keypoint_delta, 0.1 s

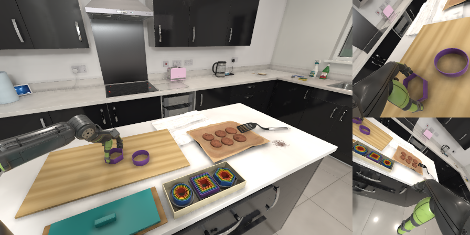R 419 241 154, 0 100 0, -16 0 99, 96, tips 15 -12 123, 21 106 124, 4 106 125, -13 107 122, -28 104 102. L -279 447 521, 0 100 0, -16 0 -99, 81, tips 15 1 125, 24 -95 126, 7 -94 125, -10 -40 66, -22 -39 59. Base. Camera 1439, 0 46 89, 100 0 0

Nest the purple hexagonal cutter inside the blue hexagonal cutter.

R500500500500500500500500500t500500500 L500503499500499505499499496t500496500i500504500m500503500r500500500l500500500 B500500500
